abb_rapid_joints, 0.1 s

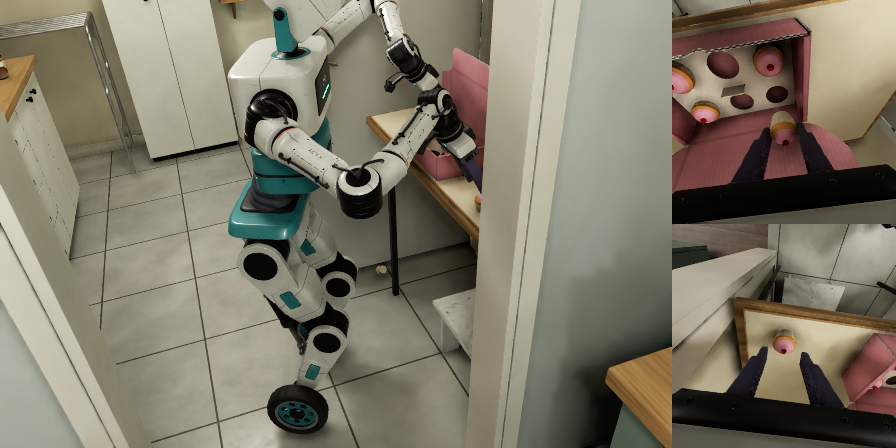R joints 74 43 -67 111 66 -84 38, 531 -139 958, 41 19 -89, -42 91 0, 55. L joints 122 44 -121 130 69 -85 108, 467 251 985, 51 30 -80, -42 90 7, 43. Torso joints 347. Base. Camera 414 -1381 1679, -16 81 -56, 99 14 -9
T_ROB_R: MoveAbsJ [74.2,43.4,-67.2,110.8,66.4,-83.8,37.9], vmax, fine, tool0;
T_ROB_R: g_MoveTo 55.1;
T_ROB_L: MoveAbsJ [122.4,44.4,-120.8,130.0,68.9,-84.5,108.5], vmax, fine, tool0;
T_ROB_L: g_MoveTo 43.4;
Set_torso [346.7];
Set_base [0.0,0.0,0.0];

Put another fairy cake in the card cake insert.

T_ROB_R: MoveAbsJ [73.4,42.7,-67.8,109.5,65.3,-82.8,37.5], vmax, fine, tool0;
T_ROB_L: MoveAbsJ [120.5,44.2,-121.6,130.1,66.7,-83.8,109.7], vmax, fine, tool0;
T_ROB_L: g_MoveTo 42.5;
